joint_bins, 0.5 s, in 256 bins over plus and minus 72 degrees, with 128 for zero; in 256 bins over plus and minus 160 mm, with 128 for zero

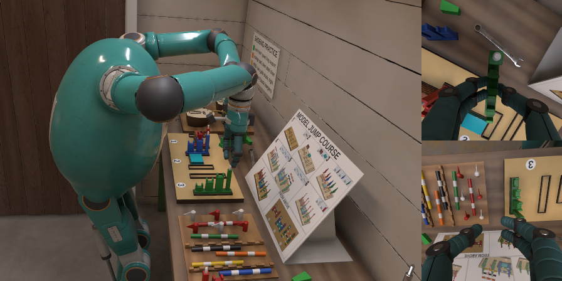R joints 78 103 -58 131 108 -87 -41, 314 -337 185, 0 0 -100, 0 100 0, 28, tips 0 -23 146, 12 22 146, -12 22 147. L joints 106 30 -81 104 -92 86 31, 395 -33 120, 17 7 -98, 43 -90 1, 6, tips 0 12 145, 12 -11 146, -12 -11 146. Torso joints 478. Base. Camera 59 -1272 685, 18 89 -42, 98 -16 9

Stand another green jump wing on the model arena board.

128 128 128 128 128 128 128 58 128 128 128 128 128 128 128 128 128 135 98 129 124 124 127 123 0 128 128 128 128 128 128 128 128 128 128 128 128 128
